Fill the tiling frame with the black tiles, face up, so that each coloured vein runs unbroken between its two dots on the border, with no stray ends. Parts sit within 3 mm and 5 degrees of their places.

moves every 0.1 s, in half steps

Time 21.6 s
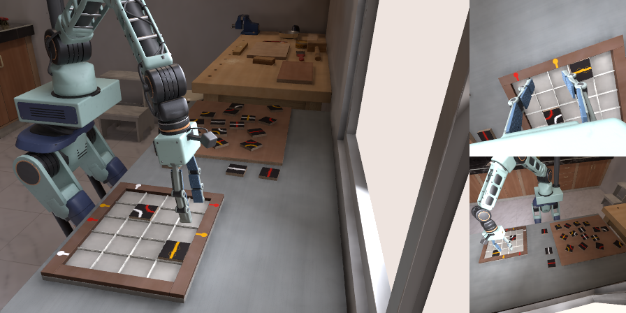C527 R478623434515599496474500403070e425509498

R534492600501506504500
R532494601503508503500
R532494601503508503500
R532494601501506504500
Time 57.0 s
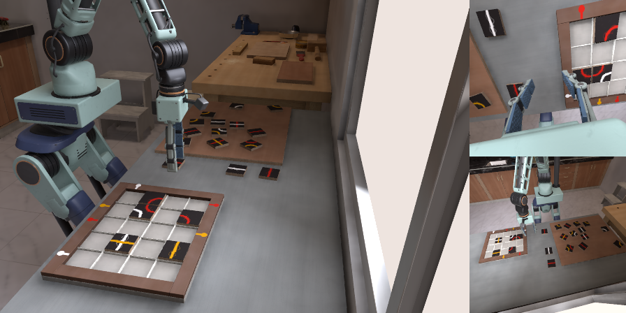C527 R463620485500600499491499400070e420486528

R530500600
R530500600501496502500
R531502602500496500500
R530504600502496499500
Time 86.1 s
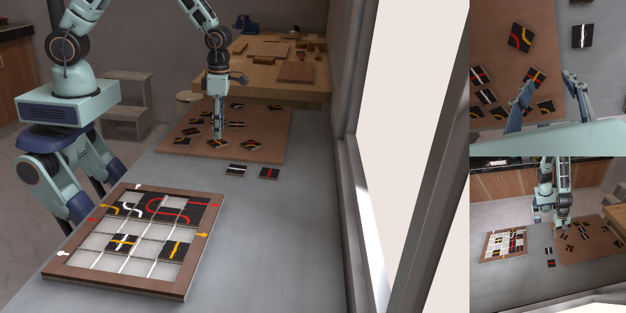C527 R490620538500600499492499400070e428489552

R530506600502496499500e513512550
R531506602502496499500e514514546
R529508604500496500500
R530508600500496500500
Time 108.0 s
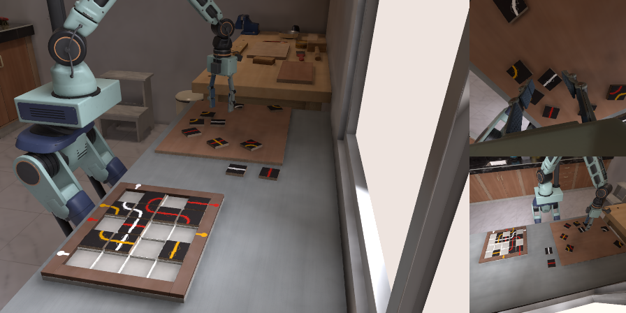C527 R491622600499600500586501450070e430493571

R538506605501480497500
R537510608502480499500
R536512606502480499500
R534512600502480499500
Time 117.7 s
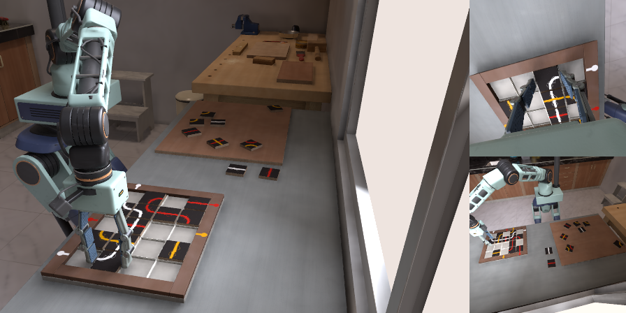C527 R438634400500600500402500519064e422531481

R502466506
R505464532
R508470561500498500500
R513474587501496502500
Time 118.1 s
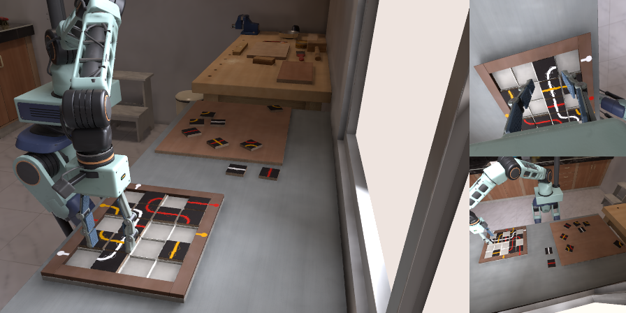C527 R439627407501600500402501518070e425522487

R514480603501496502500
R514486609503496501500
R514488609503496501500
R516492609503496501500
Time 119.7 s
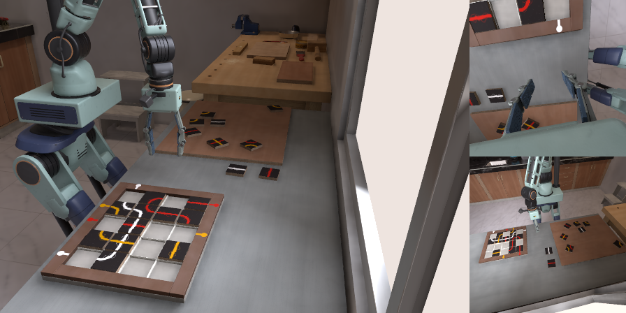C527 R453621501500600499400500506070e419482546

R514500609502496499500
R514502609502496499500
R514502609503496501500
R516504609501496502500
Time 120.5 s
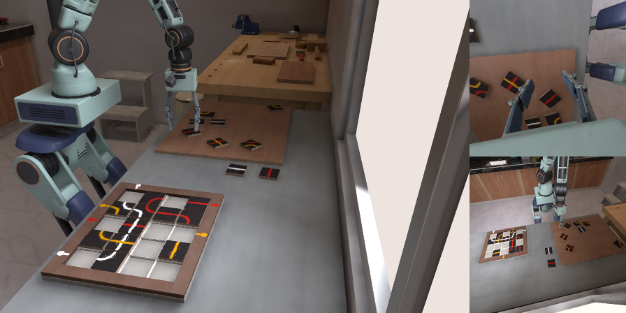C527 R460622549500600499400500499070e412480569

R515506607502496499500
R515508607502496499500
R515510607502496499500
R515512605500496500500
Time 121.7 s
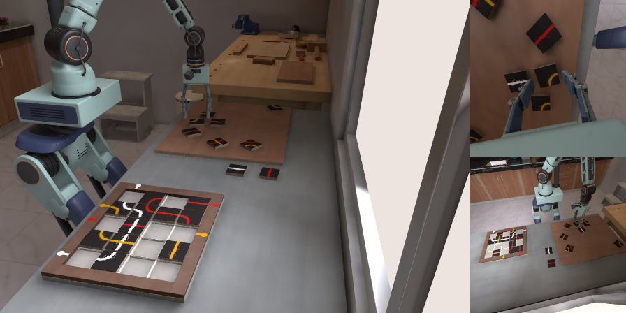C527 R467629592500600500400500493070e413489590

hold
hold
R501512497
R501524496
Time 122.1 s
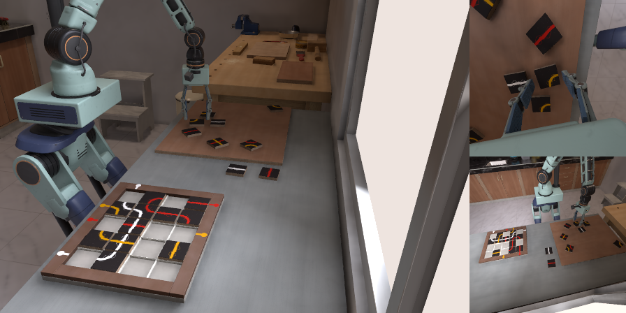C527 R467631592500600500400500493070e414489590

R501522497
R502512499
R500504500
hold
hold
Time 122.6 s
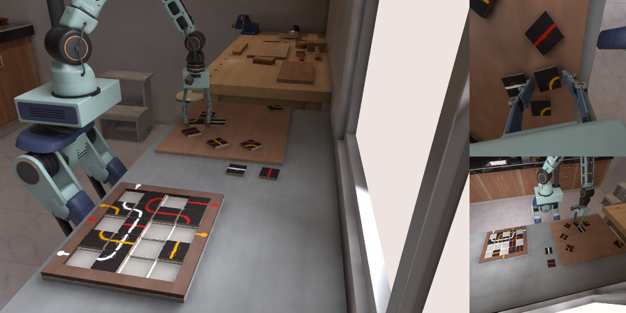C527 R467633592500600500400500493070e416491591

R500500500500500500478
hold
hold
hold
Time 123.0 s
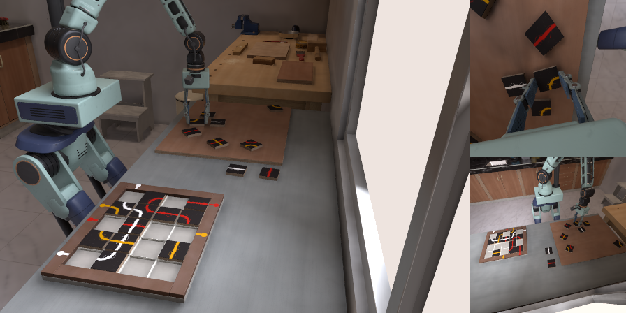C527 R467633592500600500400500493054e416491591

hold
hold
R500484500500498500493
R499468496500496500500
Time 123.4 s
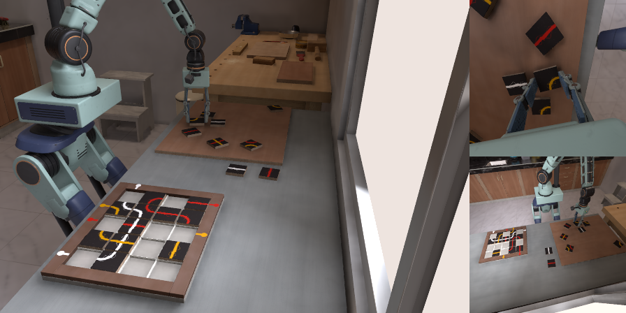C527 R467631592500600500400500492054e416490591

R498462471500492500500
R497466442500488500500
R496474415503482501500
R495480398500478500500
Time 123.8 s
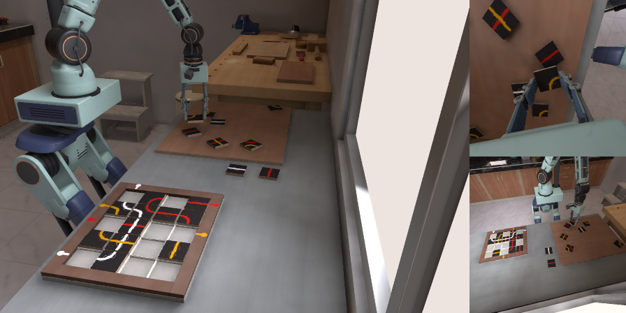C527 R466625578500600501402500481054e413485582

R495486392500478500500
R493490393498478501500
R495492392498478501500
R495492392498478501500
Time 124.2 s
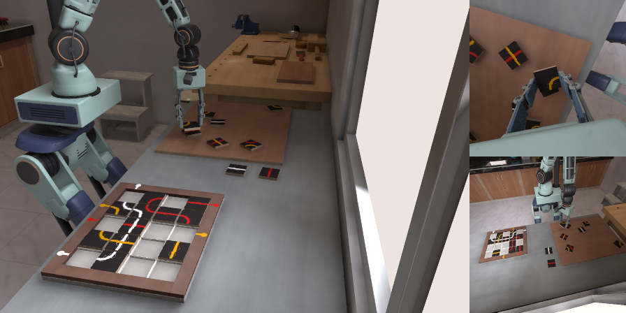C527 R465622554500600501406500465054e414481569

R495494392500478500500
R494496390500478500500
R494496390497478499500
R495496392497478499500
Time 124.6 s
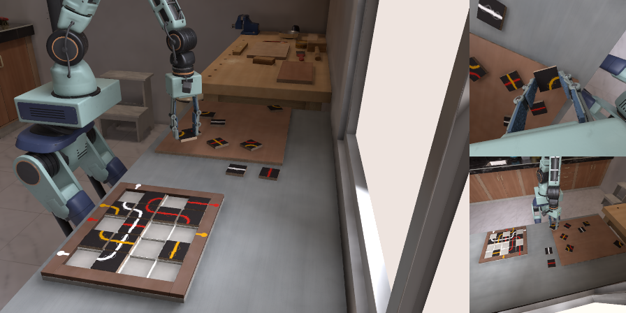C527 R463621530500600500413500450054e416481557

R495496394498478501500
R495498394500478500500
R495498392499478498500
R494498390499478498500e517514452
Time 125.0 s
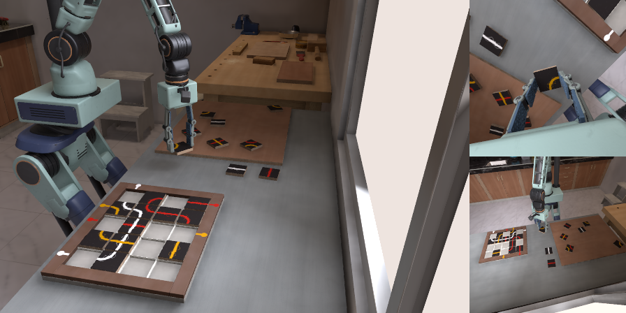C527 R461621507500600501423501436054e419482544

R495500392498478501500e518518454
R495500392498478501500
R494500390498478501500
R495500392499478498500
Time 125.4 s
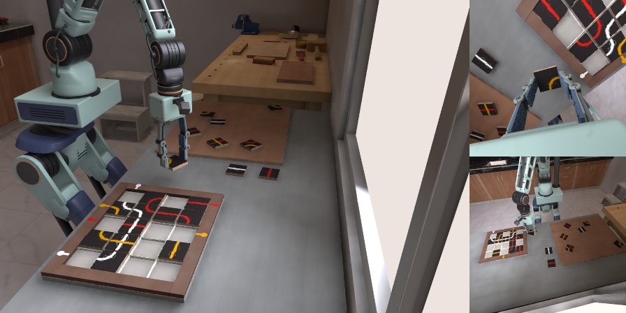C527 R460621483499600501434500425054e422487533

R495502392499478498500
R495504392497478499500
R495504394497478499500
R495504392497478499500
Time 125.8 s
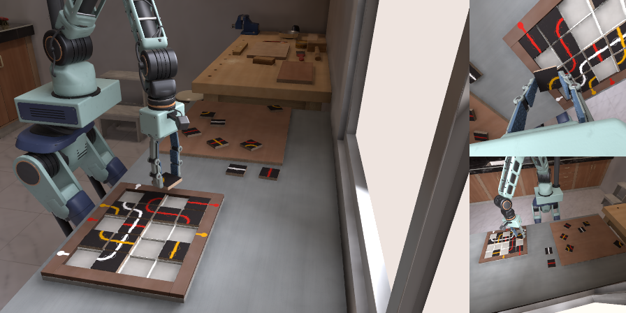C527 R459622459500600500448500414054e424493518

R494504390500478500500
R495506392500478500500
R495508392497478499500
R495510392497478499500
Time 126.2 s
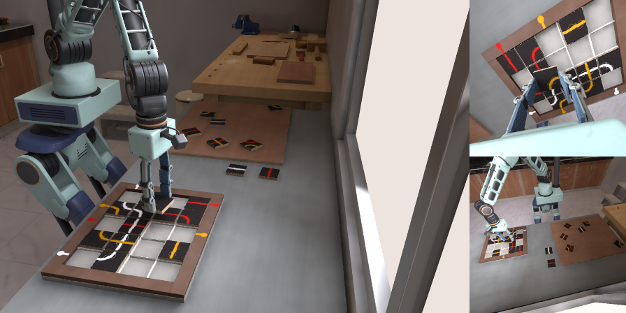C527 R457623436499600501463500407054e424503503

R495510398497478499500
R495514405497478499500
R496516419499482498500
R498516437499486498500
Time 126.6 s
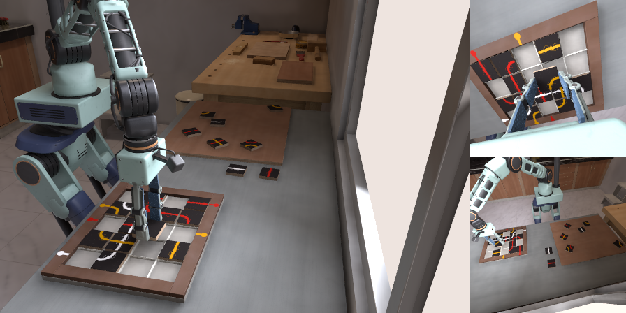C527 R456627416500600501477501403054e423517489

R500514462497490499500
R500512483
R500508494
hold
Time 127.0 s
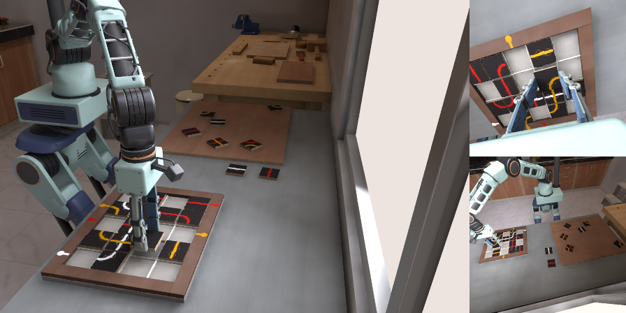C527 R456629412500600500481500402054e422522485

hold
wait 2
R501506497498498501500
R501514497
R501520497
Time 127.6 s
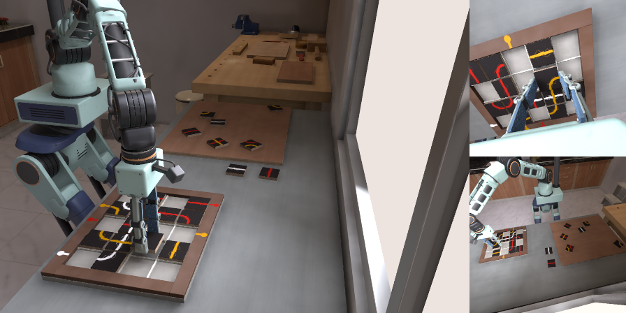C527 R456630412500600499481499402054e422523485

R502520499
R500514500
R500506500
R500502500
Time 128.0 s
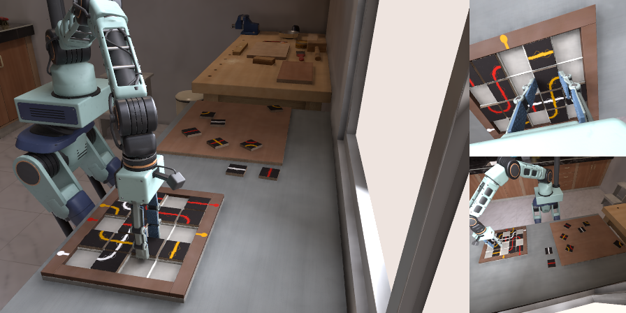C527 R456633412500600499481499402054e423525485

hold
hold
R500500500499500498510
hold
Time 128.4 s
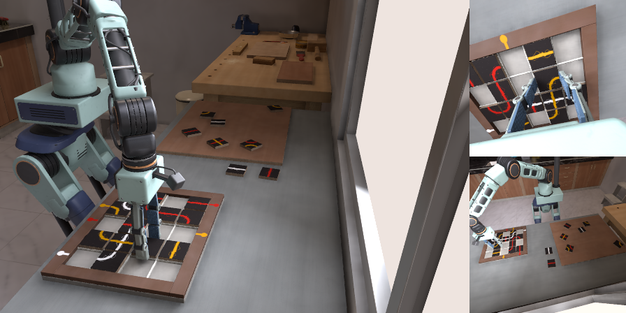C527 R456634412500600499481499402061e423525485

R500500500500500500500
R500500500
hold
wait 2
R500484500500500500506
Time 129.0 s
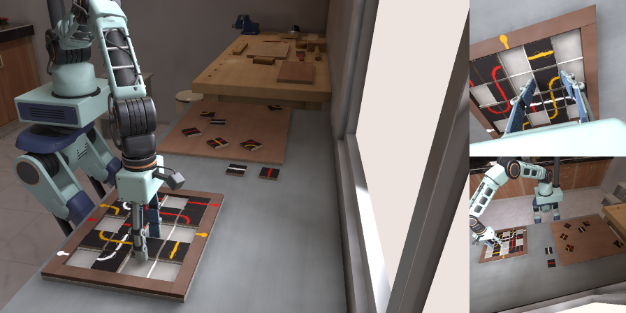C527 R456634412500600499481499402064e423524485

R501468504500498500500
R505460528500494500500
R512464555500490500500e510446541
R518470578500486500500
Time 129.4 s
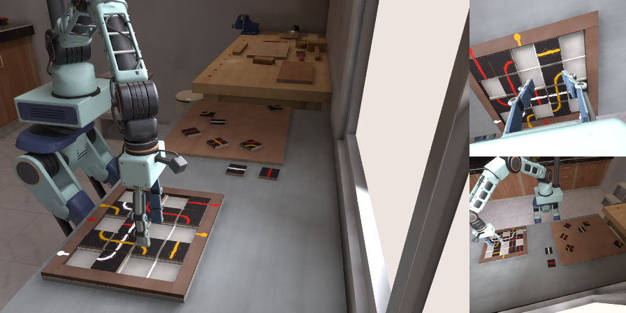C527 R457626418501600499485499401070e423516490

R522478594501484502500
R524484600501484502500
R525486604501482502500
R522490602503482501500
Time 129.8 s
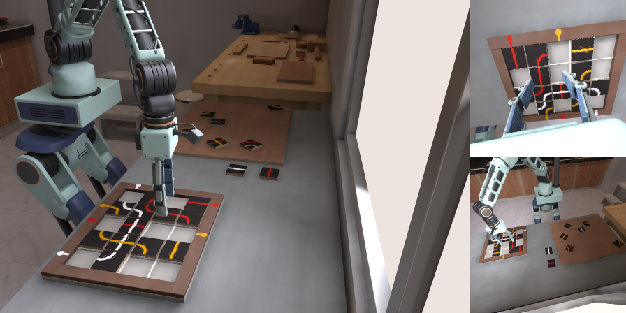C527 R462622439500600498498498400070e424503503

R522492602503484501500
R524494602502484499500
R524496602502484499500
R522498602503482501500
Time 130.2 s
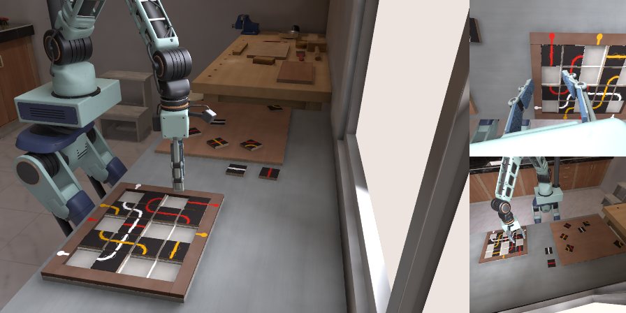C527 R468621461501600499511499401070e424495514

R522498602501482502500
R524498602501484502500
R524498602503484501500
R524502600502484499500
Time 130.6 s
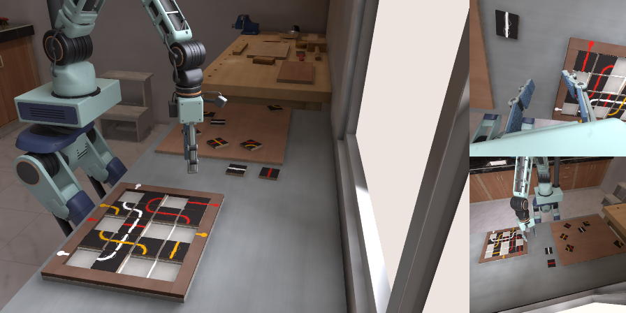C527 R473620483500600499523499403070e424490525

R522502602502482499500
R523504604501482502500
R524504602501484502500e508494548
R524506602502484499500e510496547
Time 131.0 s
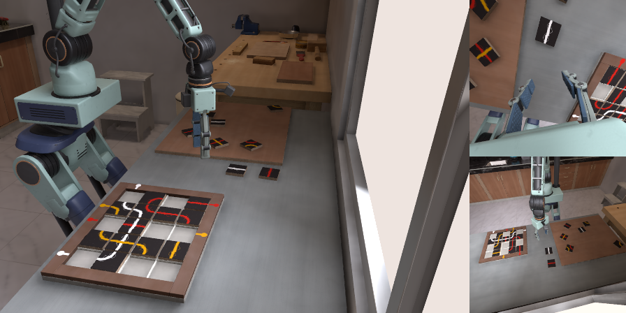C527 R478621506500600499536499407070e425488535

R524506602502482499500e508498542
R524508600500482500500
R522512600500484500500
R520516597502484499500
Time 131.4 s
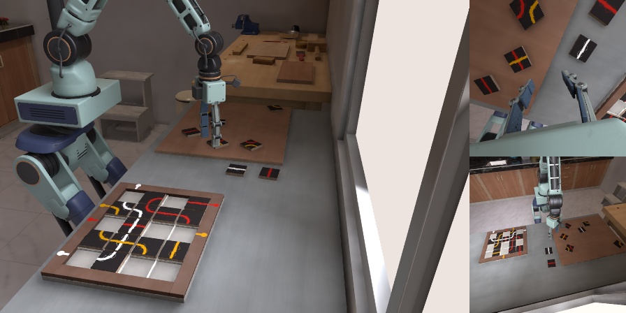C527 R484623528500600499548499412070e427488544

R522518588502484499500
R519520574502486499500
R513520557500488500500
R507518532500492500500
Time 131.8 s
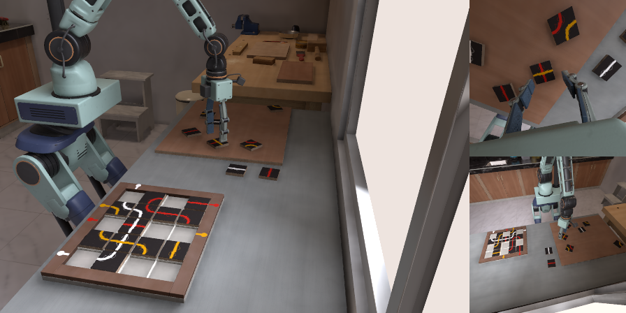C527 R488627544500600499557499418070e431490551

R503516516
hold
R503502501
hold
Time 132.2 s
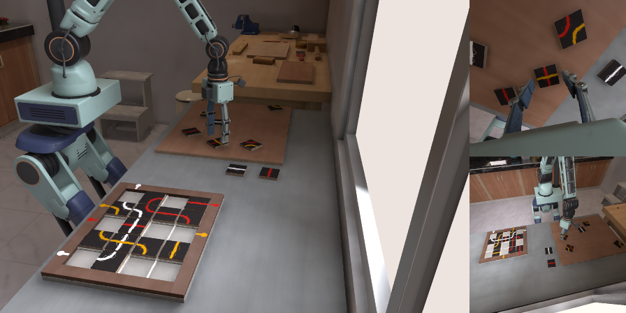C527 R488629546500600499558500418070e432491551

hold
hold
R501512502
R501522504500498500500
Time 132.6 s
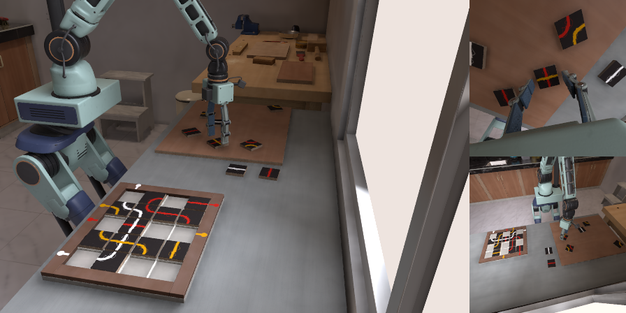C527 R488631546500600500558500418070e433492551

R501522504
R500512500
hold
hold
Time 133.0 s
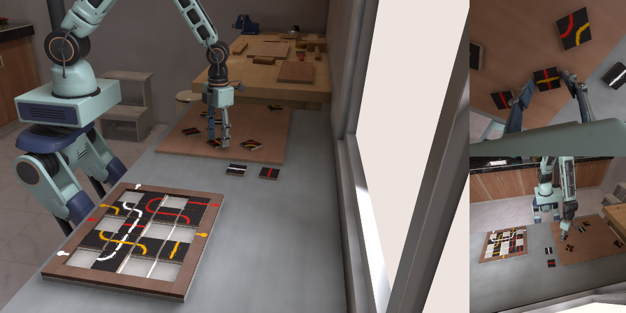C527 R488633547500600500559500419070e434494551

R500500500500500500478
hold
hold
hold
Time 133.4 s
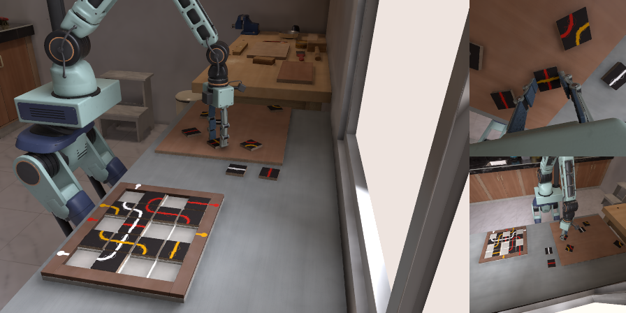C527 R488633547500600500559500419054e435494551

hold
hold
R500500500500500500493
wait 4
R500484500500502500500
R497468497
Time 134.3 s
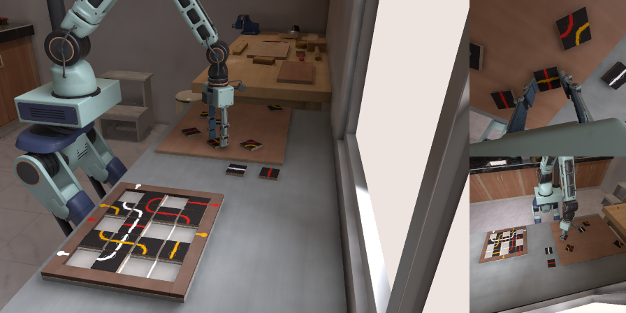C527 R489632547500600500558500419054e434493551

R488460477500506500500
R476462453500512500500
R465468429503516501500
R456478414501518502500
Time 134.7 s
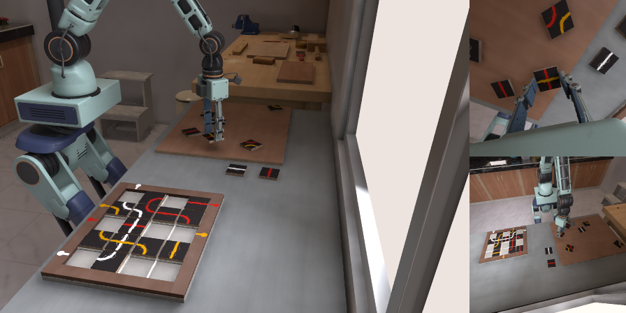C527 R484624538500600500552500414054e427487547

R450484405500518500500
R452488404500518500500
R452490404498518501500
R453492406499518503500
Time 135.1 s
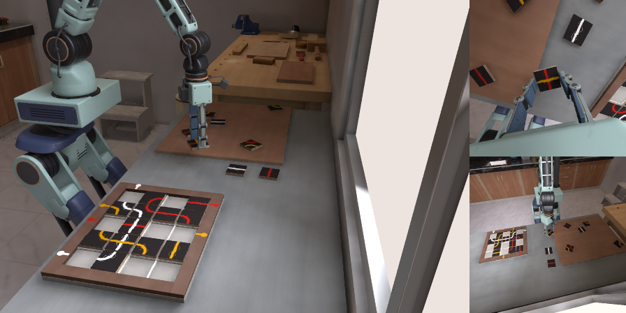C527 R473622517500600500539500408054e420484539

R453494406500518500500
R453496406500518500500
R450498405498518501500
R452498404498518501500
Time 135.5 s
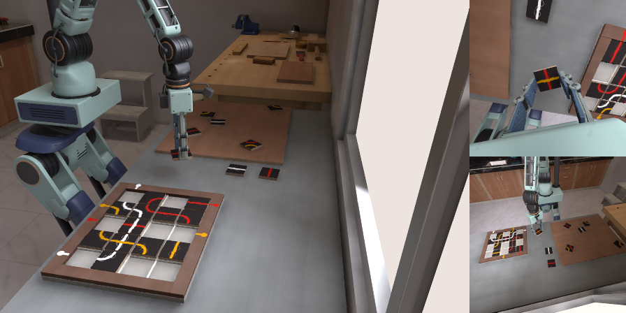C527 R462620496500600500527500404054e416483531

R453498406498518501500e495506466
R452500404500520500500e497508465
R452502404500520500500e495512460
R452504404498518501500
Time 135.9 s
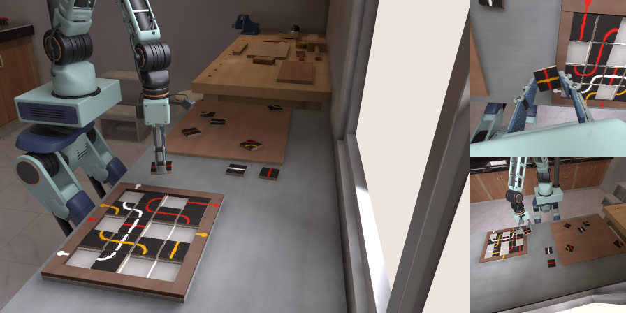C527 R452621475500600501512501401054e415485522

R453504406498518501500
R453504406498518501500
R453506406498518501500
R453510406500518500500
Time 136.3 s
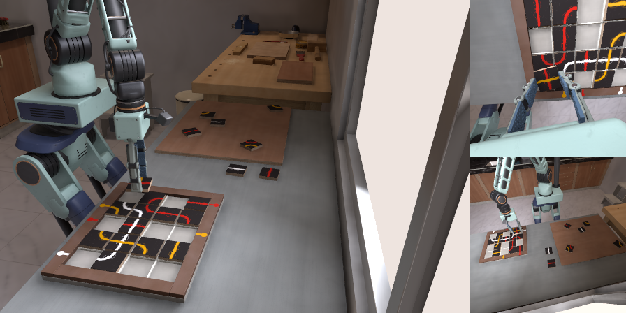C527 R441622455500600500499500400054e413490511

R456514409500518500500
R458516415498518501500
R466518431497516499500
R474518448497512499500
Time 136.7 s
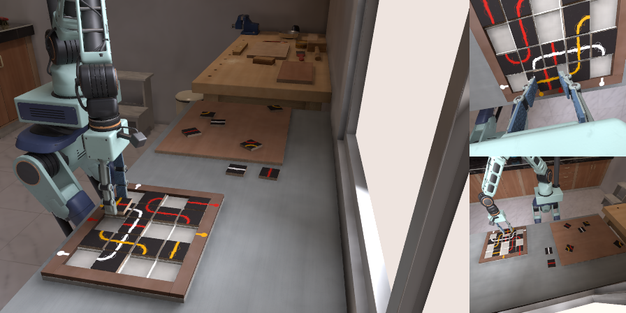C527 R432625437500600501486501401054e412497500

R483518468498508501500
R492514484
R498508494
hold
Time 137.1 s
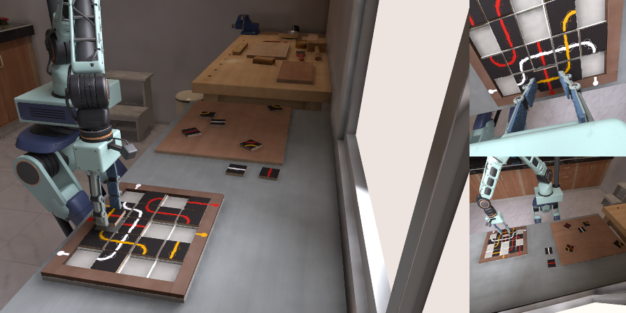C527 R429628432500600500482500402054e412500496

hold
hold
hold
R500508500500502500500
R498516501
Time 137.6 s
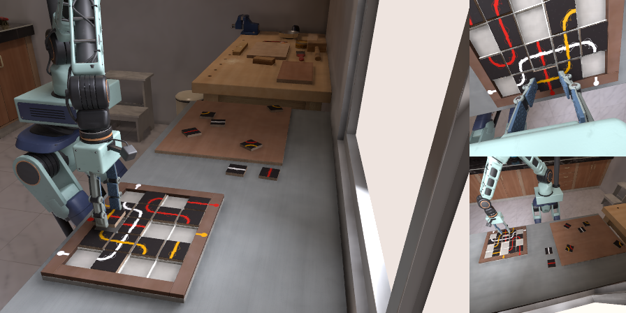C527 R429630432500600500481500402054e412500496

R498518501
R498514501
R500508500
hold
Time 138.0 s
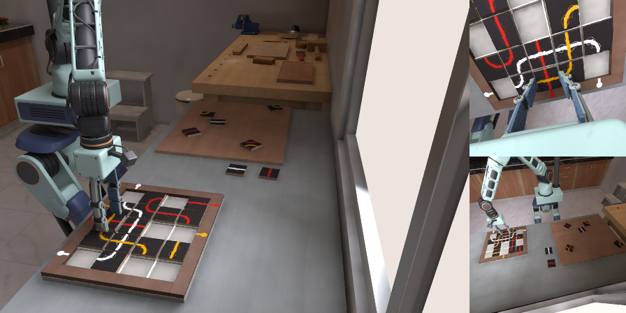C527 R429632433500600500481500402054e413502495

hold
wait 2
R500500500500500500510
hold
hold
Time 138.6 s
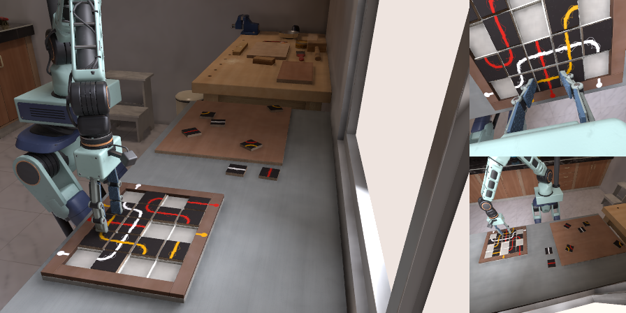C527 R429632433500600500481500402064e413502495

hold
hold
hold
R501484502500500500506
R500466506499500498500
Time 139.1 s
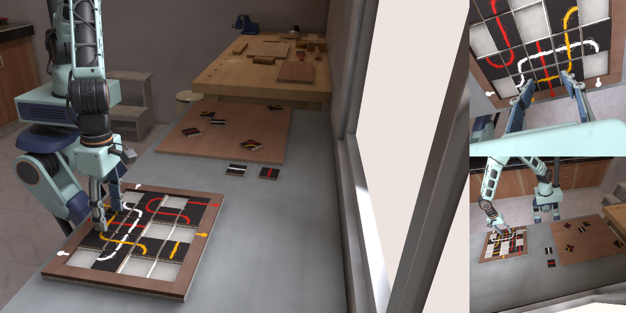C527 R429630433500600500481500402069e412501495

R507462532
R514470561501500496500
R524476587501500496500
R526482601499500496500
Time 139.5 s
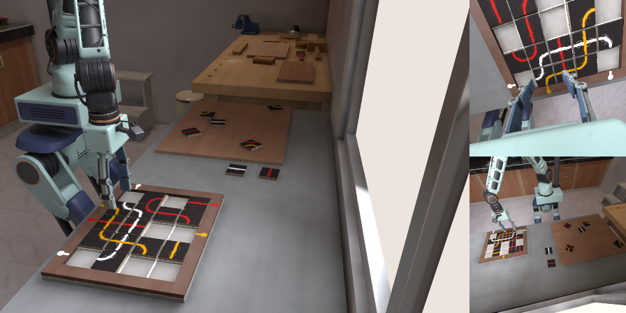C527 R433623447503600499481500402070e410492505

R529486609500500494500
R528490611500498494500
R526492607501498496500
R527494609501500496500
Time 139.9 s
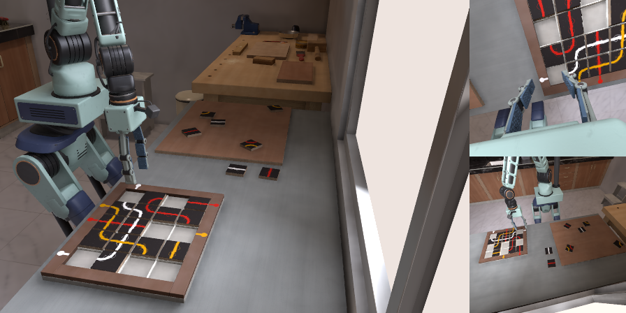C527 R439621471507600498482499402070e407483518

R527494609500500494500
R527494609500500494500
R526496607502500495500
R526498607502498495500
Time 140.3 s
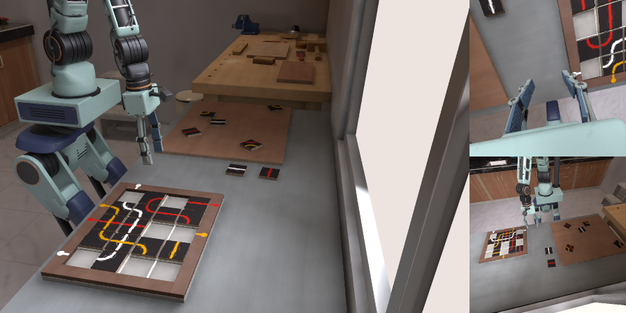C527 R445620494512599497482499402070e404478531

R526498607500498494500
R528498611500500494500
R527498609501500496500
R528500607501498496500
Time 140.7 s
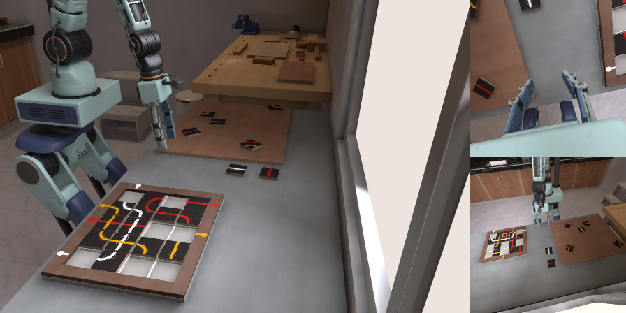C527 R451620518516599496482499402070e402475541

R529500609500500494500
R527500609500500494500
R527500609502498493500
R527500609502500493500e503502558
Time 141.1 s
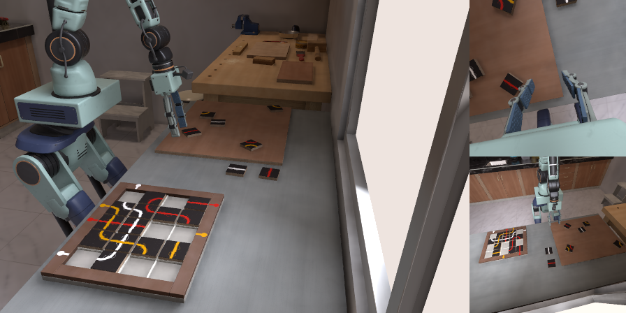C527 R458620541521598496483500401070e402474552

R526502612501500496500
R529502615500498494500
R528504613500498494500
R527504609500500494500
